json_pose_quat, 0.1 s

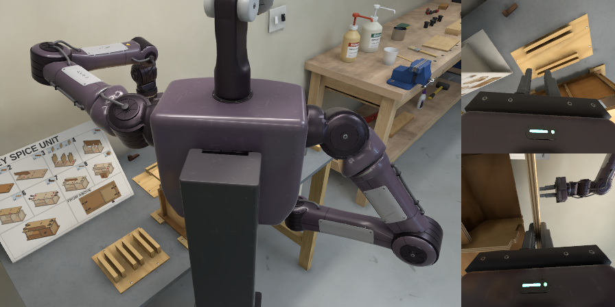R 278 60 187, 62 79 0, 1 0 100, 9. L 465 341 209, 0 0 -100, 36 -93 0, 24. Base. Camera -586 -77 901, 79 11 -60, 12 -99 -1
{"right": {"position": [0.278, 0.060, 0.187], "rotation": [0.229, 0.233, 0.668, 0.669], "gripper": 0.009}, "left": {"position": [0.465, 0.341, 0.209], "rotation": [0.000, -0.983, -0.184, -0.001], "gripper": 0.024}, "base": [0.000, 0.000, 0.000]}

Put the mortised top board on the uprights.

{"right": {"position": [0.275, 0.062, 0.180], "rotation": [0.229, 0.232, 0.666, 0.671], "gripper": 0.000}, "left": {"rotation": [0.001, -0.983, -0.184, -0.001]}}
